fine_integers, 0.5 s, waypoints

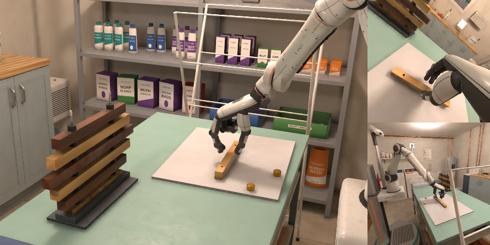R 548 -319 68, 1 0 -100, 100 1 1, 34, tips 21 39 177, 34 94 178, 9 94 178, -14 57 94, -30 55 85. Base. Camera 221 1047 664, 32 -88 -34, -94 -35 2
54819,-31870,6768,22014,22325,45,3395,2147,3870,17670,3365,9406,17807,883,9383,17838,-1379,5708,9397,-3048,5545,8511,0,0,0

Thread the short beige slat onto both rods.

54852,-31802,3411,22015,22324,47,3363,2146,3883,17671,3361,9416,17773,884,9372,17770,-1388,5778,9390,-2954,5534,8468,2,5,1
